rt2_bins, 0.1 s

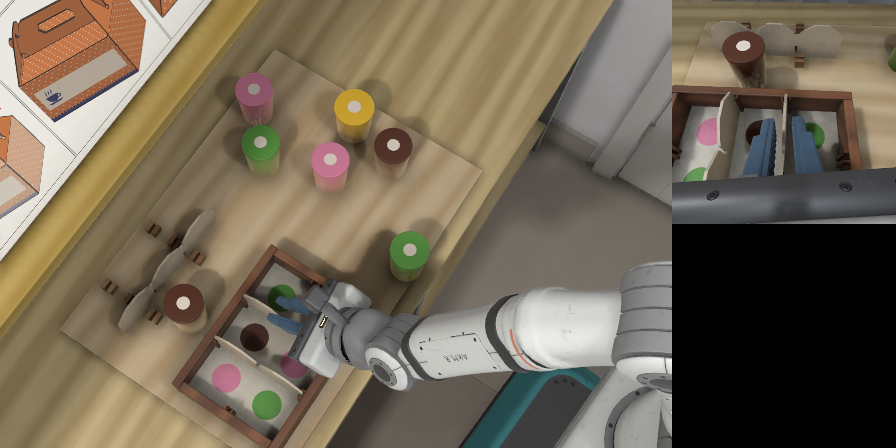R 564 186 108, 75 11 -65, 19 -98 6, 14. Base. Camera 313 392 1334, 21 -27 -94, -79 -62 0

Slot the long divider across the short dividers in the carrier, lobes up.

0 136 129 129 125 137 140 222 128 128 128
